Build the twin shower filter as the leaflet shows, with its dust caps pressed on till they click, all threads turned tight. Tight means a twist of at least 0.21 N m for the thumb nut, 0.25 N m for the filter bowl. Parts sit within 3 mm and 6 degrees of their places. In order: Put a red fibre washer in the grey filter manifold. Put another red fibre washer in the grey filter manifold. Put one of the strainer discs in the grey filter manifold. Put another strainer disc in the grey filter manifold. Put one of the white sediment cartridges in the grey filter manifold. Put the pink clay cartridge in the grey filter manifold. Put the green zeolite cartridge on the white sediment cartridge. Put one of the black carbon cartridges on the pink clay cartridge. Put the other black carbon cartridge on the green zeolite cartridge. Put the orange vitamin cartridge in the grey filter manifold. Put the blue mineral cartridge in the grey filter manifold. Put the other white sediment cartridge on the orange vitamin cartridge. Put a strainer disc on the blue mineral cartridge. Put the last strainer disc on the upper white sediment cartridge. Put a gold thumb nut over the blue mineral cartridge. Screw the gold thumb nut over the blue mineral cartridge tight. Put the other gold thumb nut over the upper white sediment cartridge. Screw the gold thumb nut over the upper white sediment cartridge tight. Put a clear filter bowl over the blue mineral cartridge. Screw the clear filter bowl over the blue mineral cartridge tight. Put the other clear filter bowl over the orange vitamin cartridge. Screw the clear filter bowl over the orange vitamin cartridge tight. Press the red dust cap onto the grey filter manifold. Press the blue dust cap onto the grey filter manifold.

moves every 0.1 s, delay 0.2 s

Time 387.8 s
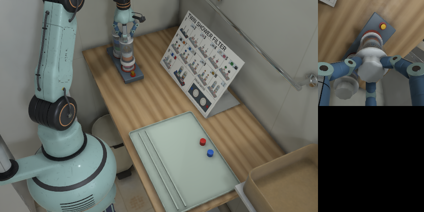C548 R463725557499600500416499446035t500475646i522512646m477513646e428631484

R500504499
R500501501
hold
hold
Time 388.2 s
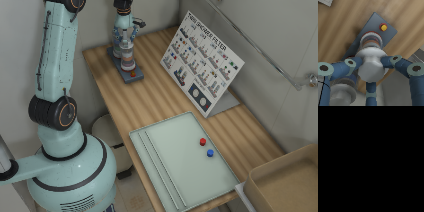C548 R463730556499600500416500446035t500475646i522513646m477513646e428632485

R500501501500521500500
R500501501500543500500
R500501501500551500500
R500501500500553500500
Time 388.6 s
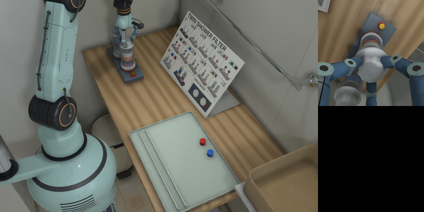C548 R463730557500600500406500465035t500475646i522512646m478514646e428632485

R500501500500553501500
R501501500500553501500
R501501500500553500500
R500501500500554500500
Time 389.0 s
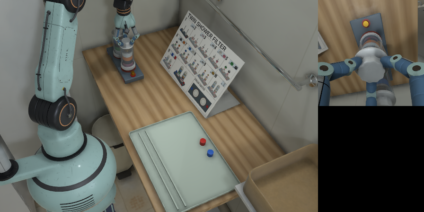C548 R463731556499600500409499541035t500475646i522512646m478514646e428632485

R500501500500554500500
R500500500500553500500
R500500500500553501500
R500500500500553501500
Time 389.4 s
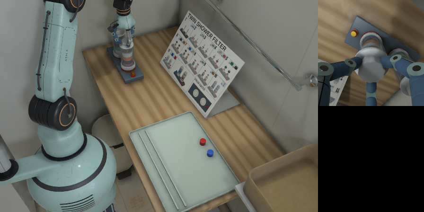C548 R463731556500600500466500594035t500475646i522512646m478514646e428632485

R500500500500552500500
R500500500500551500500
R500500500500552500500i481492492m517486491
R500500500500553500500
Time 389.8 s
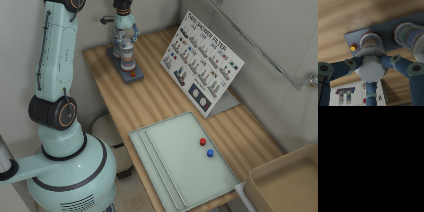C548 R463731556499600500551500586035t500475646i522512646m478514646e428632485

R499500500500552500500
R499500500500552500500
R500500500500553500500
R500500500500553500500
